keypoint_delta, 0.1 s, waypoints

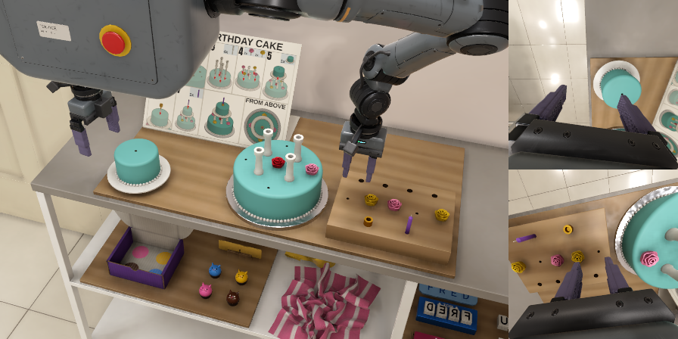R 247 906 1050, 0 100 0, -95 0 30, 43. L -358 869 1124, 4 100 -2, 48 0 88, 94. Base. Camera 1054, 1 65 76, 100 -1 0

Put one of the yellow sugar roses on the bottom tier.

R539530484499500501499500501 L501500500499500501499500501 B500500500
